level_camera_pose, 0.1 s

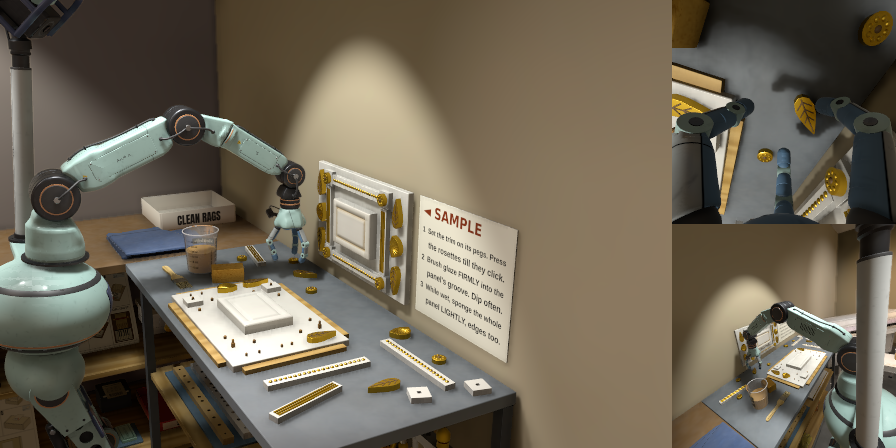R -132 680 2036, 0 100 -1, 95 1 31, 78, tips 0 -45 147, 41 24 147, -42 24 147. Base. Camera 755, 0 27 96, 100 -1 0
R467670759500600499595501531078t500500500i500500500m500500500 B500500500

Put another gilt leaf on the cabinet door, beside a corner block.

R469671762499600499595501532058t500511500i490494500m510494500
